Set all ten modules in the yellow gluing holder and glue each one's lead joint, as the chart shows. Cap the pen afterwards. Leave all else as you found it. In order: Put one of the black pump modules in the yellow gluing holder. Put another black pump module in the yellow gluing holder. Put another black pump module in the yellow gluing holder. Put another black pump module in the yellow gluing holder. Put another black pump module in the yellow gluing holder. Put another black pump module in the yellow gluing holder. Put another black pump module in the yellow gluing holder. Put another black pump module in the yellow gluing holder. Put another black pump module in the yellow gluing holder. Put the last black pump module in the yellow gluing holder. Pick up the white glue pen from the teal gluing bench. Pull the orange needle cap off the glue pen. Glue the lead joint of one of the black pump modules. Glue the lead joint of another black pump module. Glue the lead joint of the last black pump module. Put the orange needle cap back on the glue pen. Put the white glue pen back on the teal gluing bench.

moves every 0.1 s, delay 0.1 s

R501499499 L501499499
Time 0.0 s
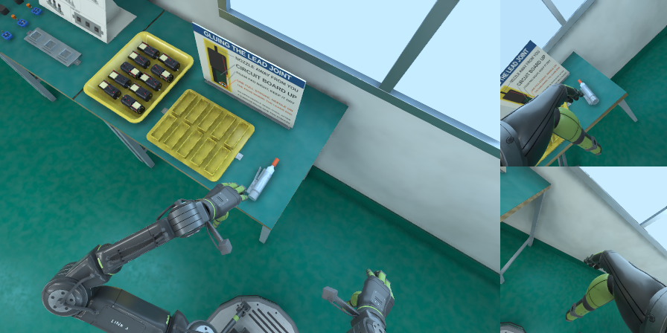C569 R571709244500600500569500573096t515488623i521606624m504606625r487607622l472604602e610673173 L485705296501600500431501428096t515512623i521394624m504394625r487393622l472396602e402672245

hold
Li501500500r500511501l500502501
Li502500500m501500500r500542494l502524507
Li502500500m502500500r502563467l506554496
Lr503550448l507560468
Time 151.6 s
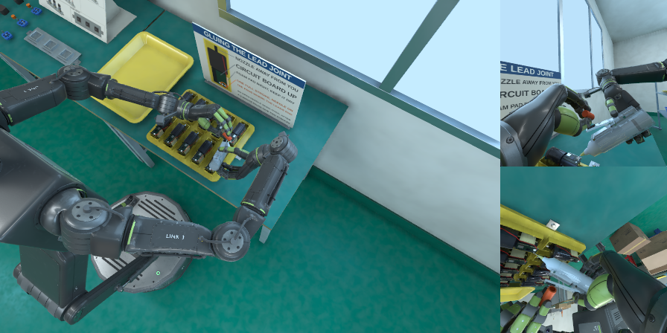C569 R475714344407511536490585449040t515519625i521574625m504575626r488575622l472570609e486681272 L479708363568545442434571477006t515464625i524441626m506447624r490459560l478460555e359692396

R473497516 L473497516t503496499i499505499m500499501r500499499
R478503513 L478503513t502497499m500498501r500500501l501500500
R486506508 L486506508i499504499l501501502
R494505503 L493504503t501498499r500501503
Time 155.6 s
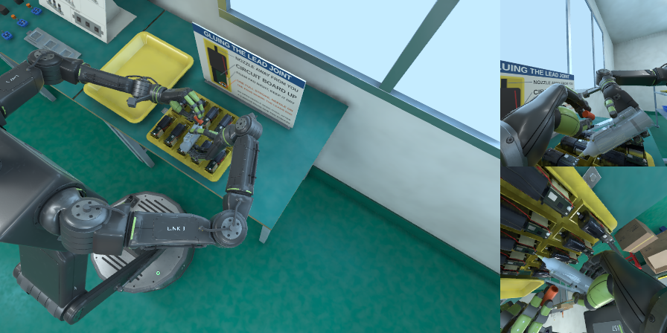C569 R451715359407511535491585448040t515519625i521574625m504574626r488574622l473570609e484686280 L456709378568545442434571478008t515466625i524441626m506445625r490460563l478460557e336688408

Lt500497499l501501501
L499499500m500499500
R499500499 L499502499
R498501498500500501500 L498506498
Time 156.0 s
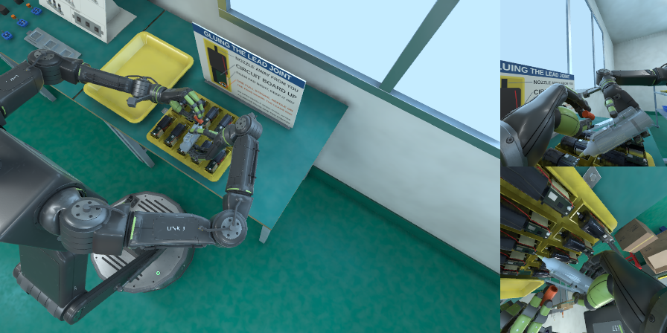C569 R451715359407512535491585448040t515519625i521574625m504574626r488574622l473570609e484686280 L456710378568545441434571477008t514466625i524441626m506445625r490460564l479461558e336688408

R497501499 L497509497t502495499i499504499m500501500
L497509495t502494499r500500499l500499499
R498498501 L497508494i499506498m500502499r500500498l500499498
R498497501 L497507494i499506498m500501500
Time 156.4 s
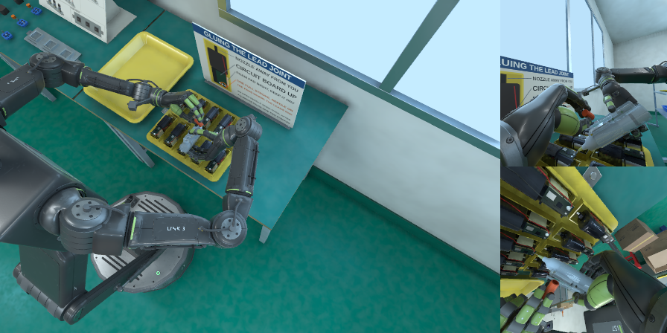C569 R451716359407511535490585448040t515519625i521574625m504574626r488574622l473570609e484687279 L455713376568545442434571477006t515463624i524440627m506445625r490460564l479461558e335691407

L498506495t502499500i499506498
R498498501
R498498501 Li499506498m500499500
L499500499t501501500r500500501
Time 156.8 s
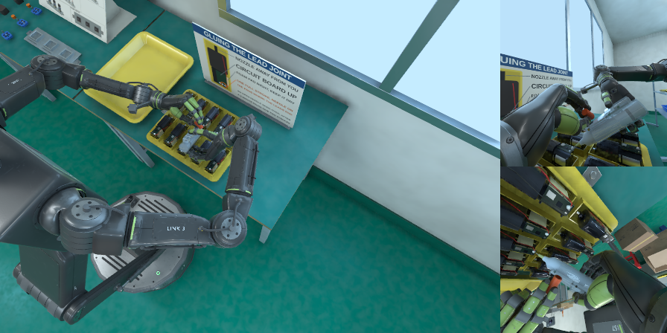C569 R451715359407511535490585448040t515519625i521574625m504575626r488574622l473570609e484687279 L455715375568545442434571477005t514462624i525439627m506446625r490460562l479460557e335693407

R499498501 L500495501l500500501
R500498500 L501490504
L501487506r500500501
R498496501t501517497r499498500 L499486507t502498500i498507498m500501500
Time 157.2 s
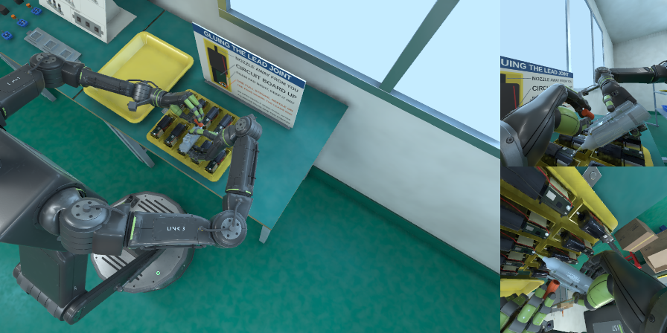C569 R451715359407511535490585448040t515519625i521574625m504575626r488574622l473570609e484687279 L455712377568545441434571478006t514463624i525440626m506445625r490460563l478460557e335691407

R491492505 L491486509t503496499i498507498m500502499r500500499l501500499
R482489510 L483487512t503494498r500499498l501500498
R475492515e499500514 L475491515t503495499i499505499
R473497518 L473496516t502496499m500499500l500500499
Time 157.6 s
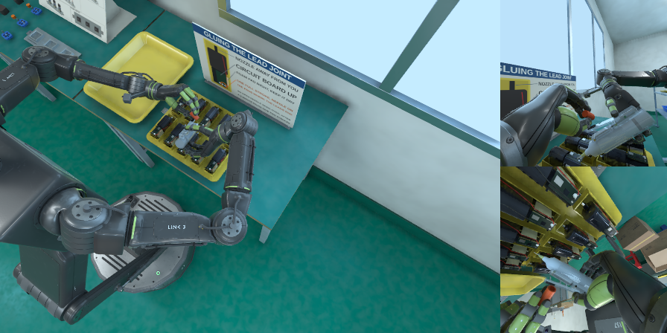C569 R446713362407511535490585448040t515519625i521574625m504574625r487574622l473570609e484687281 L451707381568545442434571477006t515465624i524441626m506446624r490459562l479460556e332687410

R478503514 L478503513t502495499r500500499
R485507509 L485506508t501495499
R493505503 L493505503t501496499i499504498
Lt501497499r500500501l500500501
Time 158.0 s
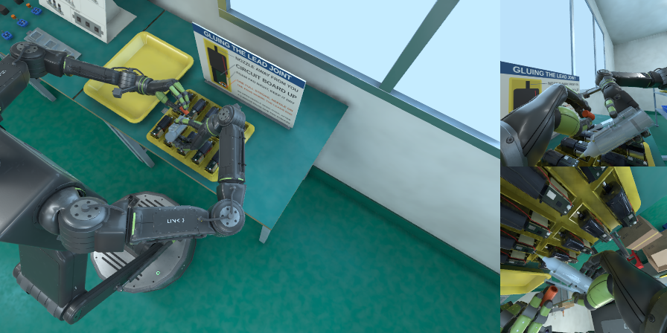C569 R438714368407511535490585448040t516519625i521574625m504574625r487574622l473570609e482688287 L443709386568545442434571477007t515465625i524441626m506446624r490459561l479460556e324684412

L499499499i499504499m500499501
Lt501495499m500500501r500500502
Lt502491498i499506499m500502500r499500500
Lt502492498i499506498r500500498l500500498
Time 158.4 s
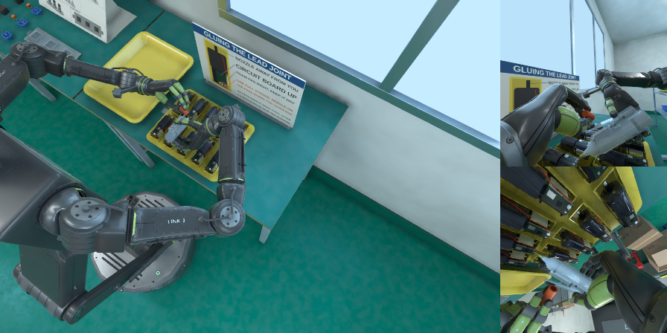C569 R438715368407511535490585448040t516519625i521574625m504574625r487574622l473570609e482689287 L443709386568545442434571478007t515465625i524441626m506445625r490459563l478460557e324684412

R498500500501500500500 L499501499t502495499i499506498m500500499
R498502500501499500500 L498505499t502497499i499505498m500499500l501500499
R498502500501499500500 L498508497501500499500r500500501l501500501
R498500500t499517496 L498509495t501497500
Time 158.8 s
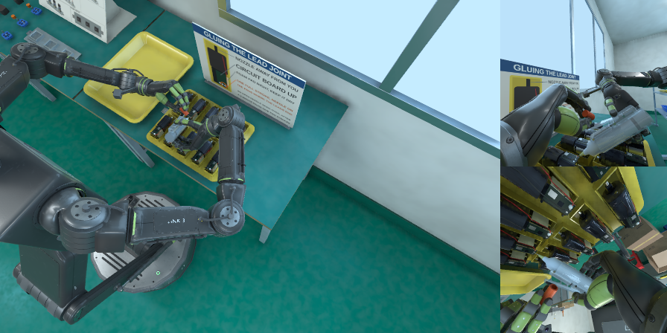C569 R438715368407510534491585449040t516519625i521574625m504574625r487574622l473570609e482689287 L442711386568545442434571478007t515465625i524441626m506446624r490459561l479460555e324685412

R498498500 L497508494i499504499r500500502l500500502
L497508494t501498500
R498498501 L498507494m500499501
L498505495m500499500r500500501l500500501
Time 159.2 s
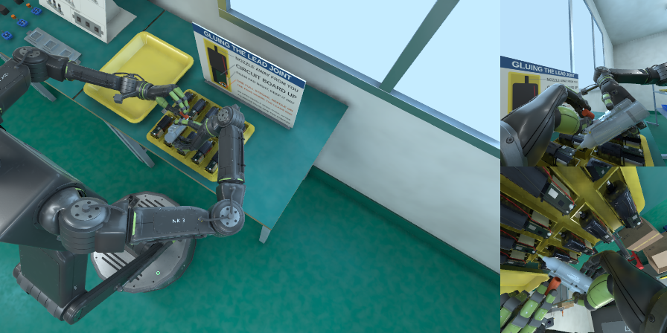C569 R438715368407510534491586449040t515519624i521574625m504575626r487574622l473570609e482689287 L442714384568544442434572478005t515462624i525439627m506446625r490459563l479460557e323688410

Lt501501500
Lr500500501
L500498500
R500498500 L501493503
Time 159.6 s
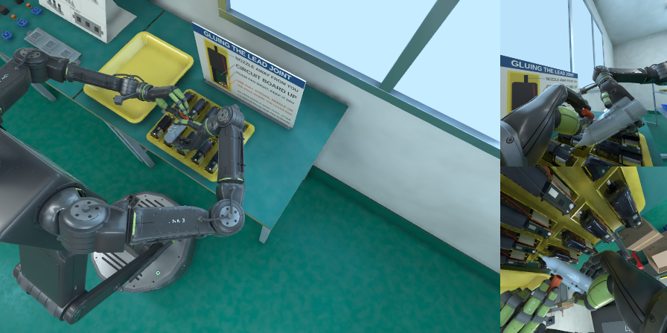C569 R438715368407510534491586449040t515520624i521574625m504575626r487574622l473570609e482689287 L442715384568544442434572478005t514462624i525439627m506445625r490459564l479460558e323689410

L501489505l500501501
R500497499 L501487506
R495494502 L496486507r500500501
R487490507 L487486510
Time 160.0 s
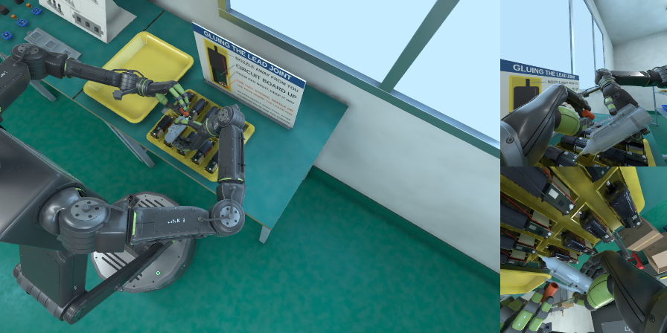C569 R438715368407510534490586449040t515519624i521574625m504575626r487574622l473570609e482689287 L442710386568545442434572478008t514465625i524441626m506445625r490459564l478461559e324686411

R478491512 L478489513499500500500
R472495516 L473494516e479487504
R474501515 L474500514e482489503
R481505511 L481505510500500500500
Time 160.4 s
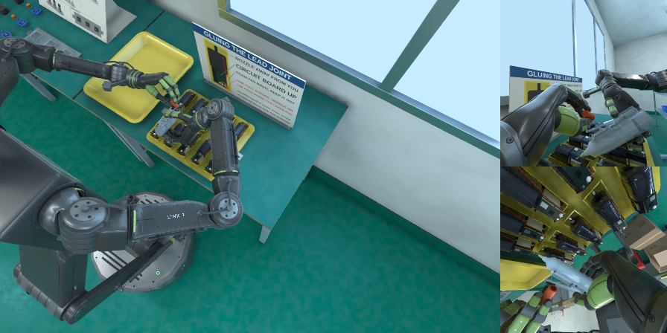C569 R429712373407510534491586449040t515519624i521574625m504575626r487574622l473570609e481690292 L433707392568544442434572477008t514466625i524441626m506445625r490459565l478461559e316681413

R489506505 L489506505
hold
hold
hold
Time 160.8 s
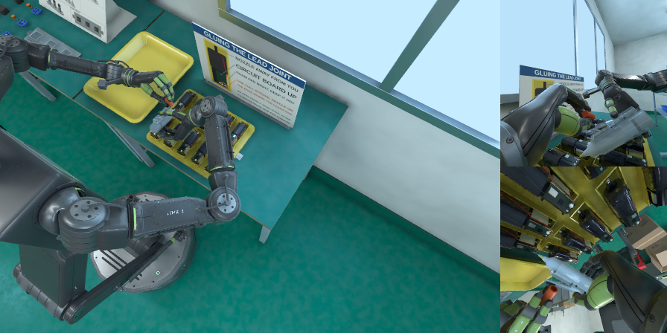C569 R425714376407510534491586449040t515519624i521574625m504575626r487574622l473570609e479692296 L429709394568544442434572477008t514466625i524441626m506445625r490459565l478461559e313680413

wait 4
R500499499
hold
hold
R499499499
L499500499
R499501499500500499500 L499504498
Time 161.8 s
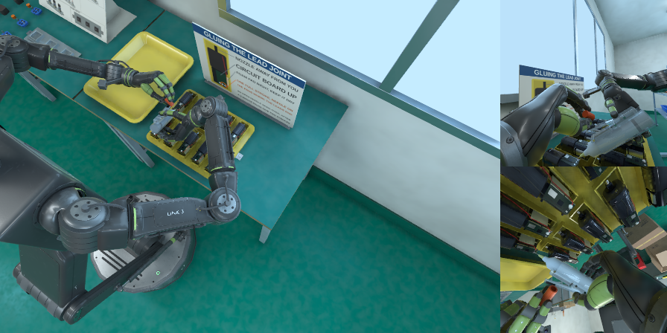C569 R425714376407510534491586449040t515519624i521574625m504575626r487574622l473570609e479692295 L430709394568544442434572477008t514466625i524441626m506445625r490459565l478461559e313679413

R499502499500499499500 L499508497
L498509496
R498499500 L498508494
R498498500 L498508494
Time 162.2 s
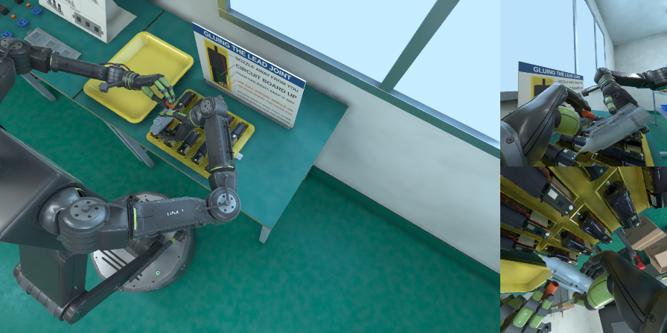C569 R425715375406511533492586449040t515519624i521574625m504575626r487574622l473570609e479692296 L429713393568544442434572477007t515465625i524441626m506445625r490459565l478461559e313681413

L498508494
R499498500 L498506495
R499498501t499516497i499488498m501493498r501497499 L499504496
hold
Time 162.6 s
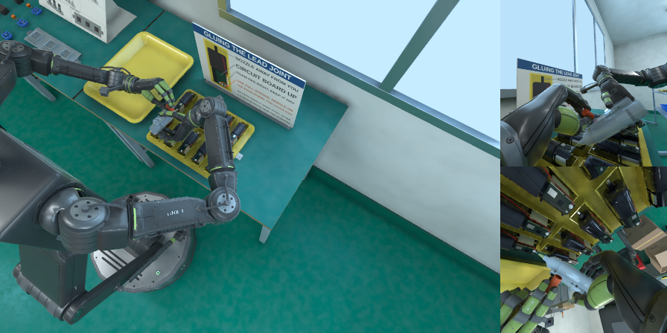C569 R425715375406511533492586449040t515520624i521574625m504575626r487574622l473570609e479692296 L429715392568544442434572477006t515462624i525439627m506445625r490459565l478461559e313684412

L500500498
R500498500 L501496500
L501491503
R500498499 L502487505
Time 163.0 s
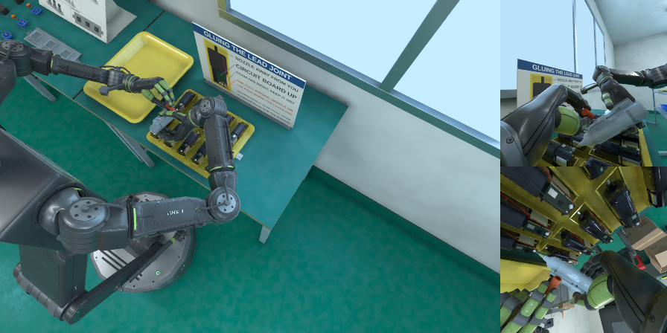C569 R425715376406511534492586449040t515519624i520574625m504575626r488574622l473570609e479692296 L429714393568544442434572477006t514462624i525439627m506445625r490459565l478461559e313683412

R500496499 L502485506
R501492497502498500500 L501486506
R503489495504496499500m500494498r500499500 L500488506499500500500
R506491492509492497500 L500490505496501501500
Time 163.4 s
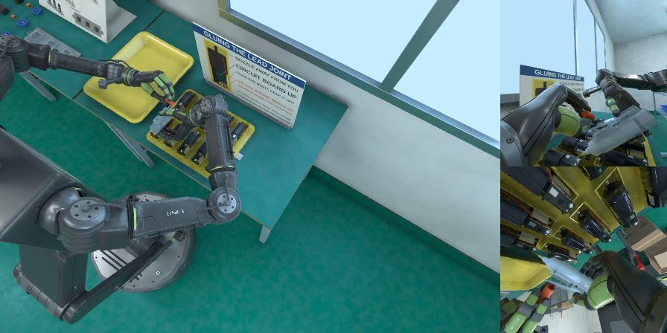C569 R425713375406510532493587450040t515519624i520574625m504574625r488574621l473569609e480691296 L430709395568544442434572477008t514466625i524441626m506445625r490459565l478461559e313680413

R509495490513488495500 L500492505494503502500
R513497489516485494500 L500492505492504503500
R515497489517484494500 L500492506490504504500
R516497490518484495500 L499492508488504504500
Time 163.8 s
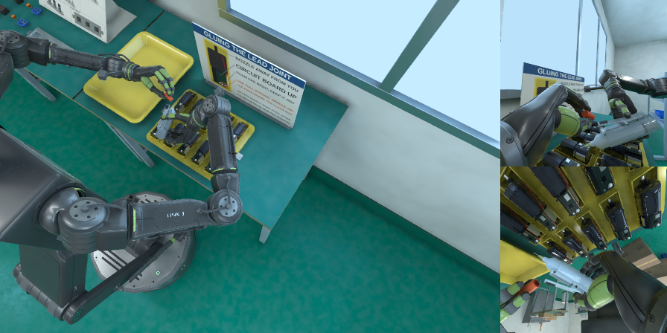C569 R430712371402513517507595469040t515519624i520574625m504574625r488574622l473569609e481689294 L430705398564540434430567473008t514466625i524441626m506445625r490459565l478461559e315676414

R517497492518483494500 L498492509488505504500
R517497494518483494500 L497492509488505504500
R517496496518484494500 L497492508488505504500
R517496498518484494500 L498493505489504504500
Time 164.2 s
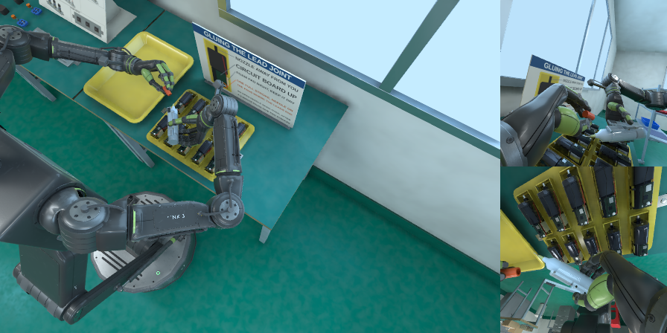C569 R438711367402519497519598498040t515519624i520574625m504574625r488574622l473570609e482688292 L429702401557531424424557467008t514466625i524441626m506445625r490459565l478461559e318672415

R518495500518483494500 L500494502491503503500
R517494502518483494500 L501497498493502502500
R516494504517484494500 L503499496496502501500
R514494504515486495500 L503500494498501501500
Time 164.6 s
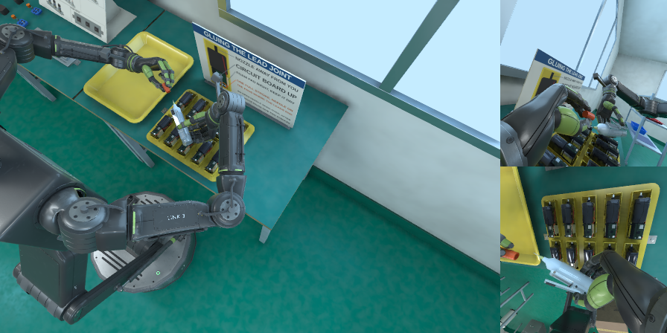C569 R446710367407531480524592530040t515519624i520574625m504574625r488574622l473570609e483686292 L429700402552523418421549464008t514466625i524441626m506445625r490459565l478461559e321671415

R511494504512489496500 L503501493
R505495502507494498500
L500499498
R499499499
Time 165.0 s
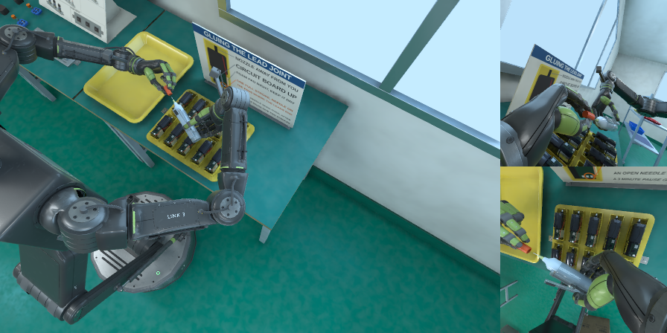C569 R450708368412538473523586546040t515519624i520574625m504574625r488574622l473570609e483685294 L431701400551523417420548464008t514466625i524441626m506445625r490459565l478461559e322672415

hold
Rt501517497i500489498l499500500 L499499499
L501501495
L503503490
L506504487e508502499
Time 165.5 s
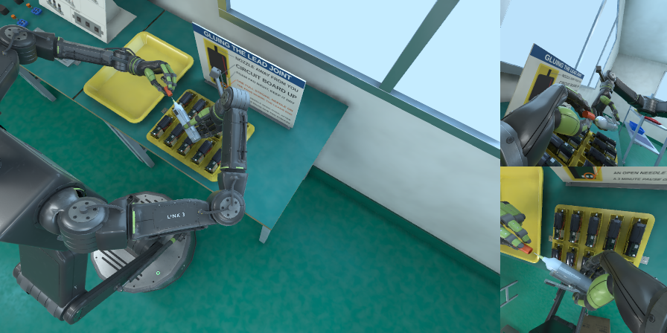C569 R450709368412538473523586545040t515519624i521574625m504574625r488574622l472570609e483685293 L431701398551523417420548464008t514466625i524441626m506445625r490459565l478461559e323672415

L506503488
L505501491
L502500494
L500500497
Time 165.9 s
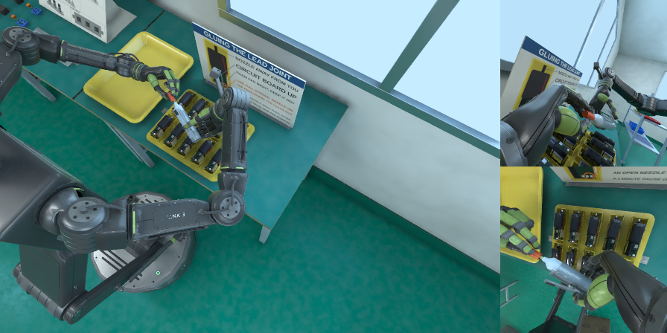C569 R450709368412538473523586545040t515519625i521574625m504574625r488574622l472570609e483685293 L434703394551523417420548464008t514466625i524441626m506445625r490459565l478461559e325673415

hold
L499499499
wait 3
Rm500495499l501500500 L499500499t502493498i499505498m500502500
L500501499t502487496i498508497m500504498r500500498l501499498
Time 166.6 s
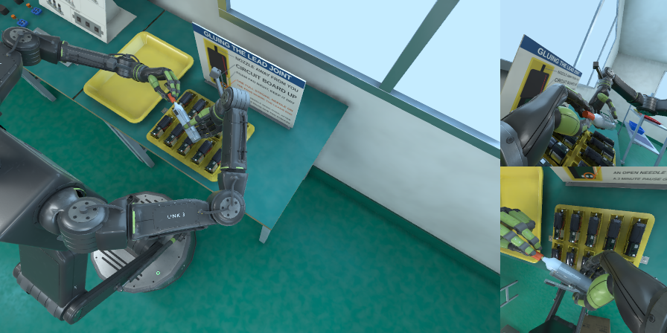C569 R450709368412538473523586545040t515519625i521574625m504574625r488574622l472570609e483685293 L434703394551523417420548464008t514466625i524441626m506445625r490459565l478461559e325673415

L501500498t503481493i498511496m499507497r500500497
L501499497l501499497
L501500496i497513496r500500497
L501500496t505486495i497514495l500500498
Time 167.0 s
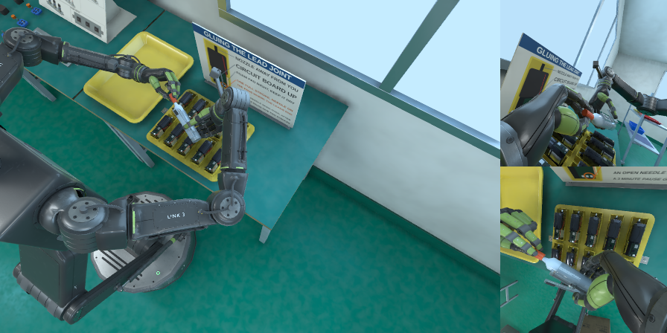C569 R450709368412538473523586545040t515519624i521574625m504574626r488574622l473570609e483685293 L435703393551523417420548464001t513461623i525440626m505451622r491459562l479460556e326674414

L501500496t506486495r499500497l500500498
L501500495i496515494l500500498
Lt507486495r500499497l500499498
hold
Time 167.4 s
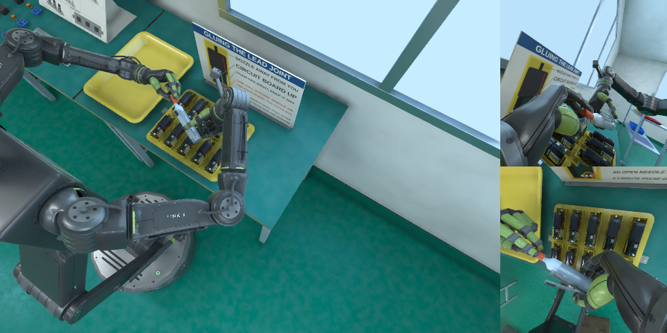C569 R450709368412538473523586545040t514519624i520574625m504574626r488574622l473570609e483685293 L435704392552523417420548464000t512461623i525440626m505452622r490459559l479460553e326674414

Li497514495r500499498l500499498
hold
hold
Lt507486495i498516494r500499499l500499499
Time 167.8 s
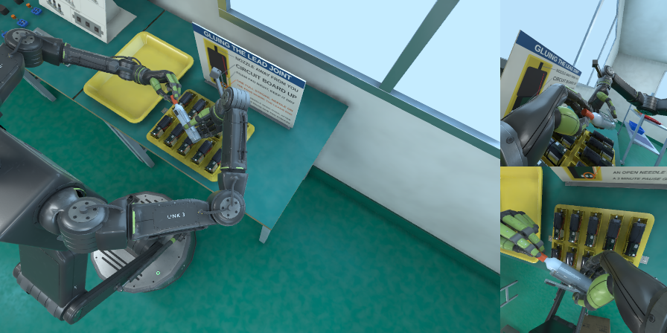C569 R450709368412538473523586545040t515519625i521574625m504574626r488574622l473570609e483685293 L435704392551523417420548464000t513461623i524439626m505452622r490458557l478459551e326674414

L499500498499499498500
L498501498496496496500
L497502497495495495500
L497502497495495495500
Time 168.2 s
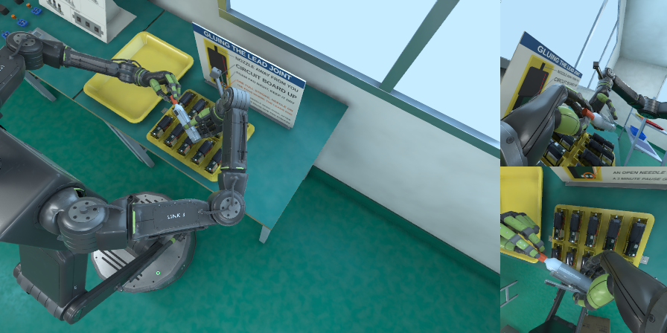C569 R450709368412538473523586545040t515519624i521574625m504574626r488574622l473570609e483685293 L435704392555518418423550459000t514461623i526440626m505452622r490457556l478458551e325677414

L498501497496496496500
hold
L501500497t507486495i495516494
hold
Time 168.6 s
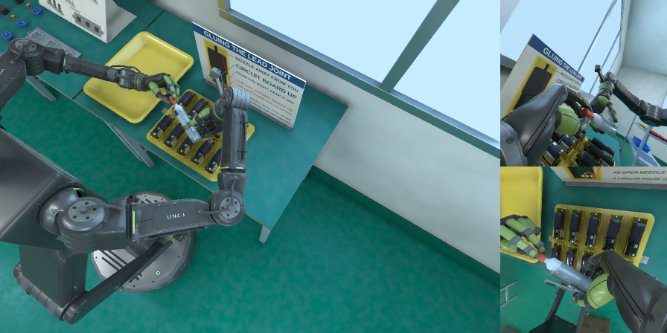C569 R450709368412538473523586545040t515519624i521574625m504574626r488574622l473570609e483685293 L435705391559512420427551454000t515461623i526440626m505452622r490457556l478458551e323682413

hold
L500499497
hold
hold
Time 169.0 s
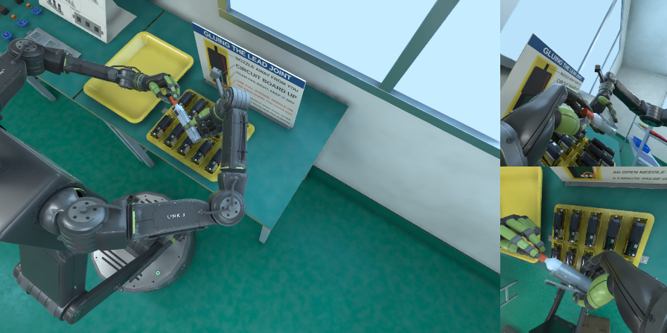C569 R450709368412538473523586545040t514519624i520574625m504574626r488574622l473570609e483685293 L435705391559512420427551454001t515461623i525440626m505452622r490457556l478458551e323682412

Lt506490497i497512496
Lt502496499i499504499
Lt500501500i500499500m500499500
Lt500503500i500497500m500496500
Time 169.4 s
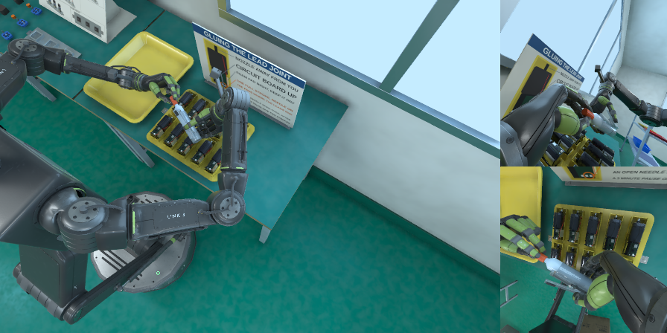C569 R450709368412538473523586545040t514519624i520574625m504574626r488574622l473570609e483685293 L435705391559512420427551454002t515462624i525439627m505452622r490457556l478458551e323682412

L500499497t500505500i500496499m500494500
Lt500514500i500490498m500484502r500500503l500502503
Lt500512500i499492499m501484503r500501504l500501503
Lt500508501i499496500r500502507l501502506
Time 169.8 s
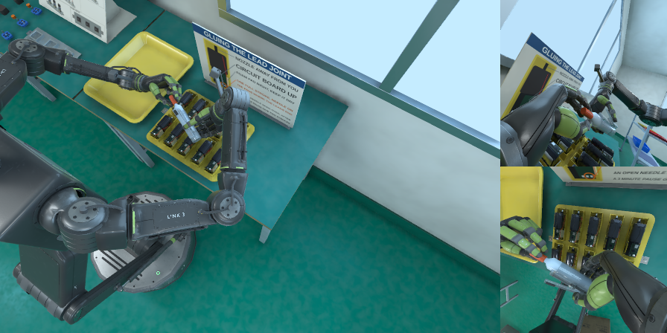C569 R450708368412538473523586545040t515519625i521574625m504574626r488574622l473570609e483685293 L435705390559512420427551454021t515471624i525431625m505440623r490458558l478459552e323682412

Lm501494501r500501504l501501503
Li499502500r500500503l501502503
Lr500500502l500501503
Rt502517497r499499500l499499500
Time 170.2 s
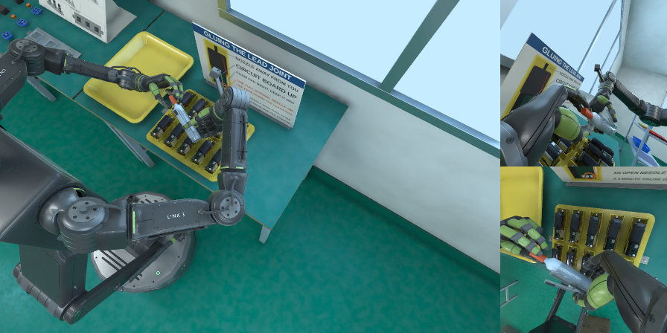C569 R450709368412538473523586545040t515519625i521574625m504574626r488574622l473570609e483685293 L435705390559512420427551454031t515476625i524430625m507431625r490459563l479461557e323682412

R500499499 Lr500500502
R502500496 L498499500r500500502
R505501492500501498500 L498498501
R509502487500505494500 L497498503
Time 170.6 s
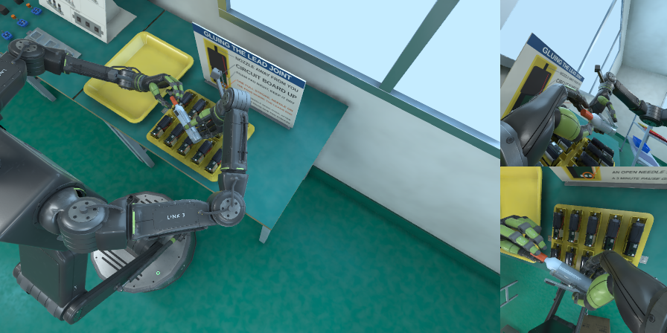C569 R451709367412538473523586545040t516519625i521574626m504574626r487574622l472569609e483685293 L435705391559512420427551454031t515476625i524431625m507431625r490459566l478461559e323682412

R514503484499508489500 L496497504
R519505480497512484500 L495497504
R523505479497515481500t500517496i501488497 L495497505
R524506478497515480500e506483471 L494497506
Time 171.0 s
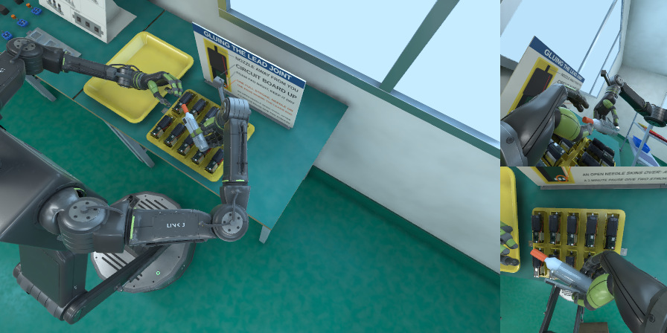C569 R458712360417554484545581538040t516519625i521574626m504574626r487574622l472569609e485682284 L434704393559512420427551454031t515476625i524431625m507431625r490459566l478461559e322682413

R525506479497515479500e504485474 L494497507
R525506479496515479500 L493496508
R524506480496516480500 L492495509
R524506480497516480500 L491495509
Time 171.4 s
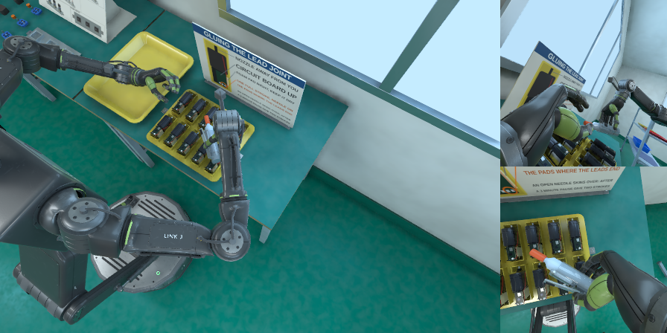C569 R470716352435576498574564520040t516519624i522573625m504574626r487574622l472569609e487676272 L432703396559512420427551454031t515476625i524431625m507431625r490459566l478461559e321680413

R524506480497515479500t499517497i499489498l501500500 L491494510
R524507480496515479500 L490494509
R523507480496515479500 L490494507
R523507481497515479500 L490494506
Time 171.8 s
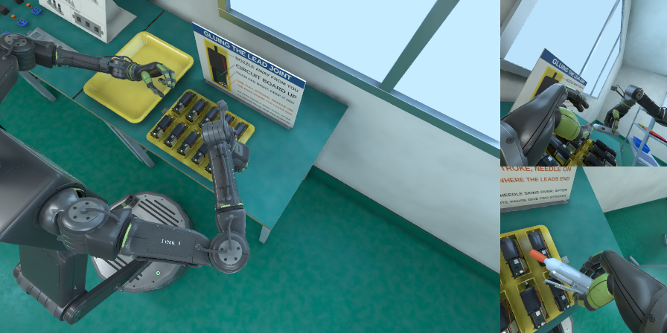C569 R482720344462592507592538498040t515518624i521573625m504574626r487574622l473570609e486674265 L428701400559512420427551454031t515476625i524431625m507431625r490459566l478461559e318678414

R523507481497515479500 L491493506
R523508481496516480500 L492494504
R523510482496516480500 L492495503
R521514483497515479500 L493496504
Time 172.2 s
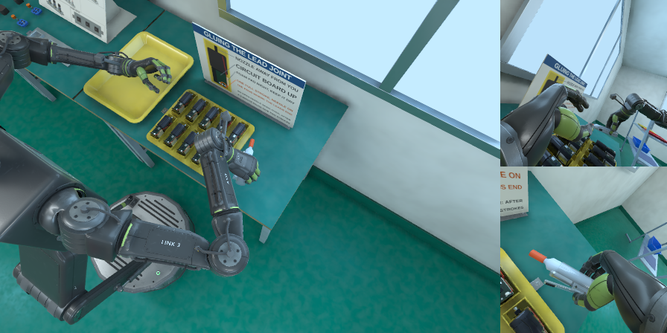C569 R494725336493599507596509474040t515518624i521573625m504574626r487574622l473570609e486675263 L425699402559512420427551454031t515476625i524431625m507431625r490459566l478461559e315676414

R519516484497515479500 L494496503
R515519487497514481500 L494496503
R510520491497512484500e498514515 L494496502
R506520494498508489500 L494496502
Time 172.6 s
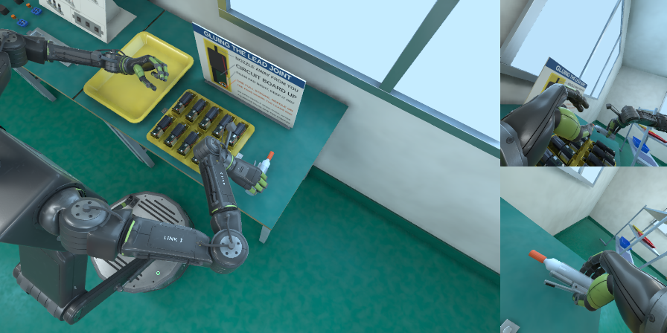C569 R503733330522598501587481455040t515518624i521573625m504574626r487574622l473570609e485680265 L423698404559512420427551454031t515476625i524431625m507431625r490459566l478461559e313675414

R503517496499504494500 L495496502
R501514498 L496497502
R500509499500501499500 L496497501
hold
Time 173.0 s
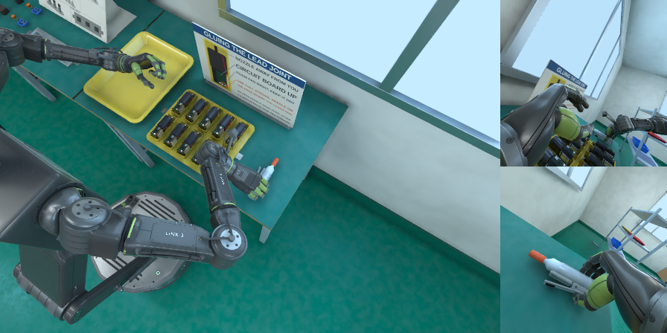C569 R505740328530595498582473450040t515518624i521573625m504574626r487574622l473570609e484684268 L421696405559512420427551454031t515476625i524431625m507431625r490459566l478461559e312674415

Rt501518497r501498500l499499500
R499500499 L499499500
hold
Rt501513498i500492499m500496499r500499500
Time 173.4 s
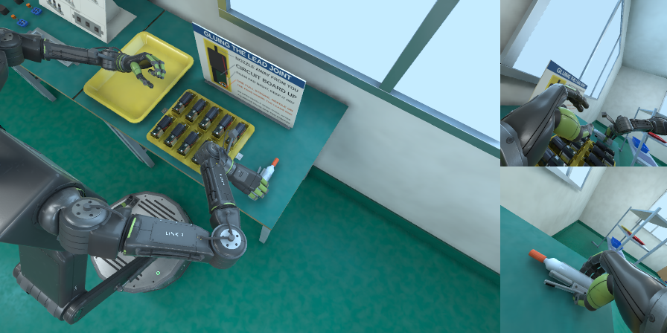C569 R505741328530595498582473449040t515518624i521573625m504574626r488574622l472570609e484685269 L421696405559512420427551454031t515476625i524431625m507431625r490459566l478461559e311674415

R499501500t500504500i500497500m500499500
Rt500499500i500501500m500501500r500501500l500501500
Rt500497500i500503500m500503500r500504500l500504500
Rt500495500i500505500m500505500r500506500l500506500
Rt500490500i500509500m500509500r500509500l500515500
